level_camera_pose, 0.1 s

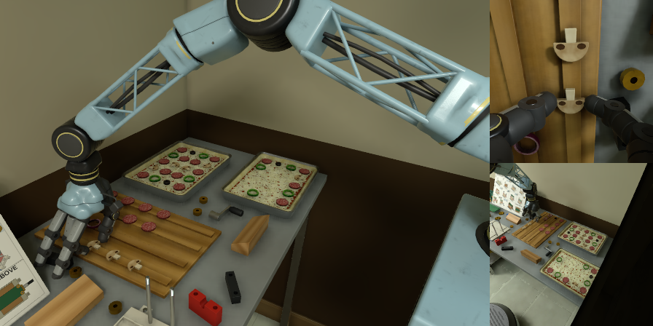R -326 599 682, -2 100 -1, -50 -2 -86, 31, tips 0 -29 176, 30 115 165, 0 25 178, -30 115 165. Camera 1515, 4 46 89, 100 -8 0
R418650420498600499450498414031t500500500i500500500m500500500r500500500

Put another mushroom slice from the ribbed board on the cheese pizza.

R419646421498600499450498414016t500503499i500499500m500497500r500497502
